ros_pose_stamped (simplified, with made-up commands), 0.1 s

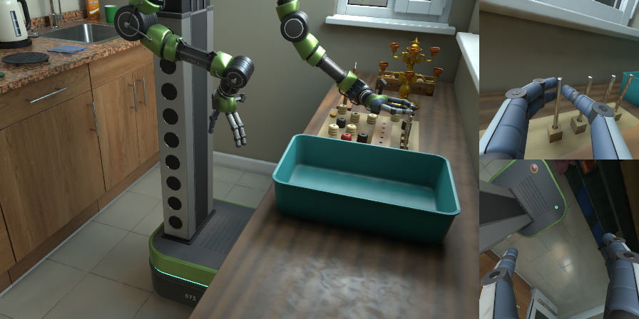R 118 -183 804, 5 -1 -100, 90 -44 4, 126, tips 0 -75 146, 12 74 147, -12 74 147. L 668 125 873, 94 -34 0, -34 -94 0, 5, tips 0 11 146, 12 -11 147, -12 -11 147. Base. Camera 598 -1356 1376, -30 83 -46, 93 36 3
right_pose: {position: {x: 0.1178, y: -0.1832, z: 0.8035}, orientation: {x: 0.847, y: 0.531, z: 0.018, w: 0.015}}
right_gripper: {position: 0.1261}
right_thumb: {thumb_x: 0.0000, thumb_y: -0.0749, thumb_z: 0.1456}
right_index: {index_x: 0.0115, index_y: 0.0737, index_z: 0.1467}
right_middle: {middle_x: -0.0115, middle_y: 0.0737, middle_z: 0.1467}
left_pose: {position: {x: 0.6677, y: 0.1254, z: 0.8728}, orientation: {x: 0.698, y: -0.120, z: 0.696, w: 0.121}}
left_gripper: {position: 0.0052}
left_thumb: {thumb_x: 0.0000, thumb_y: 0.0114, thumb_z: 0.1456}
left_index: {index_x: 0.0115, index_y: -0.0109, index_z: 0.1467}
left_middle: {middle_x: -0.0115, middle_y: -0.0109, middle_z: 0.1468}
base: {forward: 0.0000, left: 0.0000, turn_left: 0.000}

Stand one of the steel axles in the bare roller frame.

right_pose: {position: {x: 0.1178, y: -0.1832, z: 0.8035}, orientation: {x: 0.847, y: 0.531, z: 0.018, w: 0.016}}
left_pose: {position: {x: 0.6676, y: 0.1256, z: 0.8734}, orientation: {x: 0.698, y: -0.120, z: 0.695, w: 0.121}}
left_gripper: {position: 0.0000}
left_thumb: {thumb_x: 0.0000, thumb_y: 0.0103, thumb_z: 0.1454}
left_index: {index_x: 0.0115, index_y: -0.0069, index_z: 0.1465}
left_middle: {middle_x: -0.0115, middle_y: -0.0080, middle_z: 0.1465}
